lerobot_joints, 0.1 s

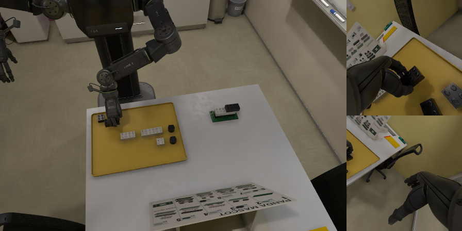R joints 27 107 -7 128 93 -66 38, 408 -354 1057, 0 0 -100, 100 0 0, 81, tips 13 -10 103, 18 89 104, 3 90 105, -11 90 102, -24 88 86. L joints 91 12 -110 95 49 -70 98, 540 -32 817, 1 0 -100, -100 -2 -1, 27, tips 13 -19 104, 20 -59 105, 5 -58 105, -8 -34 50, -18 -33 45. Torso joints 639. Base. Camera 1183 98 1709, -57 12 -81, 20 98 1
{"right_j1.pos": 26.9, "right_j2.pos": 107.0, "right_j3.pos": -6.7, "right_j4.pos": 127.9, "right_j5.pos": 93.4, "right_j6.pos": -66.3, "right_j7.pos": 37.7, "right_grip.pos": 100, "right_thumb_x.pos": 12.6, "right_thumb_y.pos": -10.4, "right_thumb_z.pos": 103.3, "right_index_x.pos": 17.7, "right_index_y.pos": 89.0, "right_index_z.pos": 104.3, "right_middle_x.pos": 3.3, "right_middle_y.pos": 89.6, "right_middle_z.pos": 105.3, "right_ring_x.pos": -10.5, "right_ring_y.pos": 89.9, "right_ring_z.pos": 102.2, "right_little_x.pos": -23.7, "right_little_y.pos": 87.9, "right_little_z.pos": 85.7, "left_j1.pos": 90.8, "left_j2.pos": 12.4, "left_j3.pos": -110.0, "left_j4.pos": 95.0, "left_j5.pos": 49.1, "left_j6.pos": -70.4, "left_j7.pos": 97.8, "left_grip.pos": 33, "left_thumb_x.pos": 13.0, "left_thumb_y.pos": -19.0, "left_thumb_z.pos": 104.4, "left_index_x.pos": 19.6, "left_index_y.pos": -58.8, "left_index_z.pos": 105.0, "left_middle_x.pos": 4.7, "left_middle_y.pos": -58.2, "left_middle_z.pos": 104.9, "left_ring_x.pos": -8.4, "left_ring_y.pos": -33.7, "left_ring_z.pos": 50.2, "left_little_x.pos": -17.6, "left_little_y.pos": -33.2, "left_little_z.pos": 45.1, "t1.pos": 638.8, "forward.pos": 0.0, "left.pos": 0.0, "turn_left.pos": 0.0}

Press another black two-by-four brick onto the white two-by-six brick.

{"right_j1.pos": 27.0, "right_j2.pos": 107.0, "right_j3.pos": -7.0, "right_j4.pos": 128.1, "right_j5.pos": 93.1, "right_j6.pos": -66.2, "right_j7.pos": 37.9, "right_grip.pos": 100, "right_thumb_x.pos": 12.5, "right_thumb_y.pos": -10.3, "right_thumb_z.pos": 103.3, "right_index_x.pos": 17.8, "right_index_y.pos": 89.0, "right_index_z.pos": 104.3, "right_middle_x.pos": 3.3, "right_middle_y.pos": 89.6, "right_middle_z.pos": 105.3, "right_ring_x.pos": -10.6, "right_ring_y.pos": 89.9, "right_ring_z.pos": 102.2, "right_little_x.pos": -23.7, "right_little_y.pos": 87.8, "right_little_z.pos": 85.8, "left_j1.pos": 94.1, "left_j2.pos": 23.5, "left_j3.pos": -111.4, "left_j4.pos": 103.0, "left_j5.pos": 49.2, "left_j6.pos": -67.7, "left_j7.pos": 94.6, "left_grip.pos": 15, "left_thumb_x.pos": 13.7, "left_thumb_y.pos": -33.6, "left_thumb_z.pos": 100.9, "left_index_x.pos": 18.9, "left_index_y.pos": -52.7, "left_index_z.pos": 103.8, "left_middle_x.pos": 4.5, "left_middle_y.pos": -51.3, "left_middle_z.pos": 102.8, "left_ring_x.pos": -8.5, "left_ring_y.pos": -34.7, "left_ring_z.pos": 48.6, "left_little_x.pos": -17.4, "left_little_y.pos": -33.2, "left_little_z.pos": 43.9, "t1.pos": 640.5, "forward.pos": -0.1, "left.pos": 0.1, "turn_left.pos": 0.0}
